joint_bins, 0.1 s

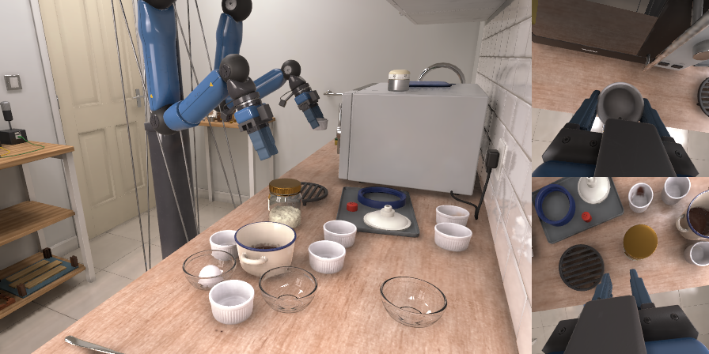R joints 10 -8 132 4 -101 -9, 436 -265 162, 40 0 -92, 0 -100 0, 34. L joints 6 -19 138 3 -88 -5, 403 236 157, 51 0 -86, 0 -100 0, 71. Torso joints 830. Base. Camera 833 -1075 391, -43 85 -31, 90 44 -2

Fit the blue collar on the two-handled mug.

125 131 123 127 130 131 92 127 128 123 127 133 129 166 128 128 128 128
